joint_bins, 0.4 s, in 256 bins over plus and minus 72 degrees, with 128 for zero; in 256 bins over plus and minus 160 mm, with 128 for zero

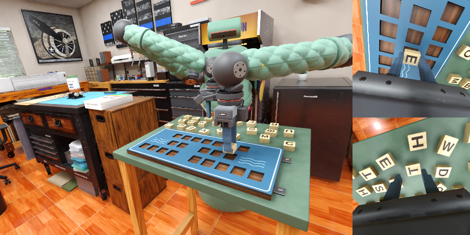R joints 127 32 -124 123 -70 65 -78, 611 -67 47, 0 -1 -100, 42 91 -1, 46. L joints 99 18 -96 76 99 -89 -54, 905 -19 55, 0 0 -100, -93 36 0, 35. Torso joints 507. Base. Camera 1390 -44 297, -92 -24 -30, -22 97 -10

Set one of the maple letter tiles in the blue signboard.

127 127 128 127 128 127 129 106 128 127 128 126 128 128 125 55 129 128 128 128
